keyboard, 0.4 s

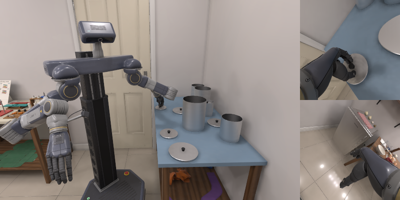R -319 434 487, 0 100 0, 40 0 -92, 96, tips 15 -12 123, 21 106 124, 4 106 125, -13 107 122, -28 104 102. L 94 590 1505, 0 100 0, -45 0 -89, 31, tips 15 -23 124, 24 -69 125, 6 -70 125, -10 -41 66, -21 -39 60. Base. Camera 1378, -1 33 94, 100 3 0

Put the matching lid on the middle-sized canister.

L> d1 f1 s1 x30 thumb 0 -5 0 index 0 5 0 middle 0 2 0
